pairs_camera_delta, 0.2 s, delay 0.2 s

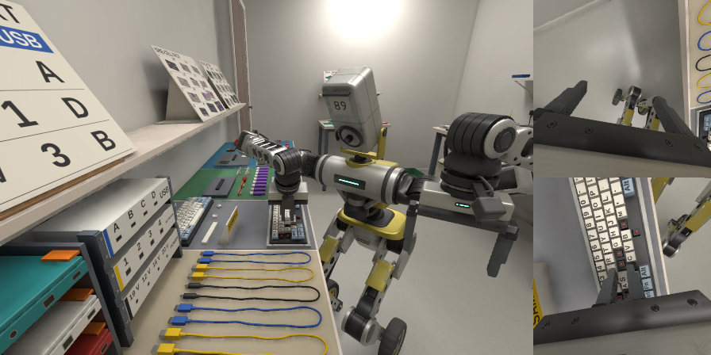R 65 120 762, 5 77 63, 100 -2 -6, 17. L 314 134 428, 4 94 35, -82 -17 54, 110. Base. Camera 1239, -4 -94 -35

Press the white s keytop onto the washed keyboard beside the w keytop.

R: position x=+0 y=+12 z=+6 rotation rx=+0.0 ry=+0.1 rz=+0.0 grip=-3 | L: position x=+0 y=+0 z=+0 | base forward=+0 left=+0 turn_left=+0.0
